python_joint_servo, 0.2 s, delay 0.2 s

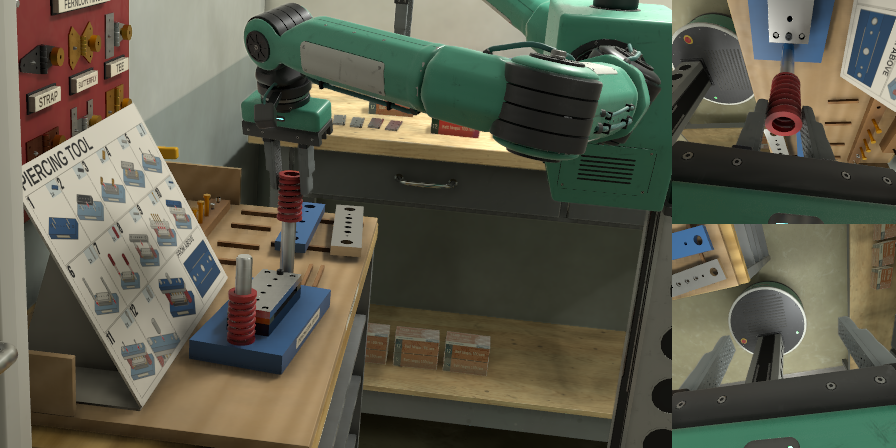R joints 119 51 -86 124 -60 101 -104, 409 -202 341, 0 1 -100, 0 -100 -1, 110. L joints 115 75 -109 109 -68 88 -71, 494 396 203, -6 -26 -96, 97 -23 0, 34. Torso joints 615. Base. Camera 253 1670 566, 13 -94 -31, -99 -16 6
right.servo_j([2.085, 0.895, -1.502, 2.156, -1.039, 1.764, -1.815])
right.gripper.move(0.110)
left.servo_j([2.011, 1.314, -1.894, 1.899, -1.185, 1.541, -1.231])
left.gripper.move(0.034)
torso.move(0.615)
base.move(0.000, 0.000, 0.000)

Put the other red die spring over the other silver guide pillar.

left.servo_j([1.966, 1.321, -1.904, 1.910, -1.213, 1.495, -1.240])
left.gripper.move(0.024)
